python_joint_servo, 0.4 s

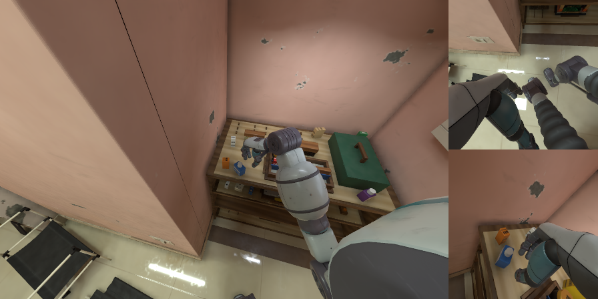R joints 18 16 10 127 23 -90 -4, 560 -314 875, 0 -1 -100, 99 13 0, 34, tips 22 31 154, 34 85 155, 9 85 155. L joints -23 15 -15 133 7 -101 24, 74 143 673, -78 -4 -63, -63 -3 78, 119, tips 21 14 152, 30 -130 154, 6 -130 154. Torso joints 508. Base. Camera 169 -28 1477, 62 -24 -75, -36 -93 0
right.servo_j([0.313, 0.286, 0.173, 2.213, 0.402, -1.571, -0.067])
right.gripper.move(0.034)
right.move_thumb(0.022, 0.031, 0.154)
right.move_index(0.034, 0.085, 0.155)
right.move_middle(0.009, 0.085, 0.155)
left.servo_j([-0.410, 0.264, -0.255, 2.320, 0.122, -1.762, 0.424])
left.gripper.move(0.119)
left.move_thumb(0.021, 0.014, 0.152)
left.move_index(0.030, -0.130, 0.154)
left.move_middle(0.006, -0.130, 0.154)
torso.move(0.508)
base.move(0.000, 0.000, 0.000)

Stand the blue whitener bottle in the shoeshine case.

right.servo_j([0.361, 0.272, 0.093, 2.175, 0.418, -1.562, -0.107])
right.move_middle(0.009, 0.086, 0.155)
left.servo_j([-0.410, 0.264, -0.254, 2.321, 0.122, -1.761, 0.424])
